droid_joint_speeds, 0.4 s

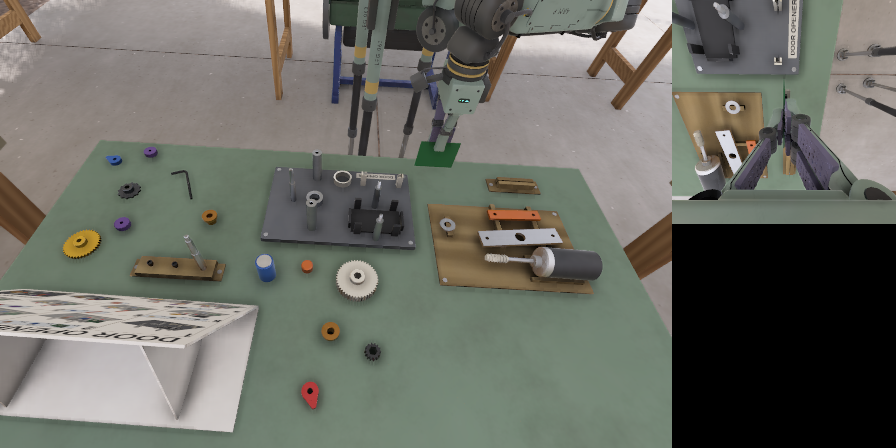R joints -42 112 74 110 64 97 28, 633 -131 975, 0 1 -100, -98 18 0, 1. Torso joints 606. Base. Camera 1138 -429 1411, -59 11 -80, 14 99 4

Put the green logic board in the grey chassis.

[0.59, 0.08, 0.17, -0.24, 0.00, -0.07, -0.31, 1.00, 0.000, 0.000, 0.000, 0.000]
